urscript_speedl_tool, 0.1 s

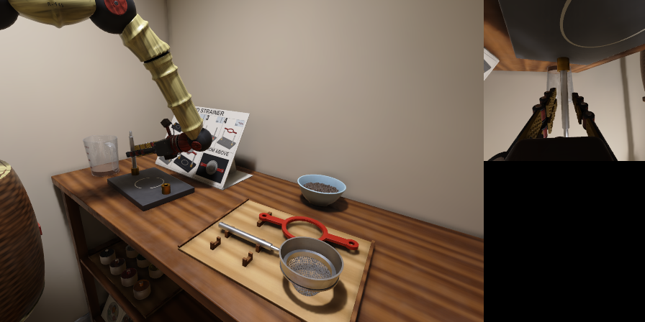R -391 272 872, -92 27 27, -28 0 -96, 34. Base. Camera 384, 1 32 95, 100 -3 0

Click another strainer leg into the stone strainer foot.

speedl(in_tool([-0.021, 0.005, -0.032, -0.03, -0.10, 0.07]), a=5)
rq_move(189)
set_base([0.000, 0.000, 0.00])
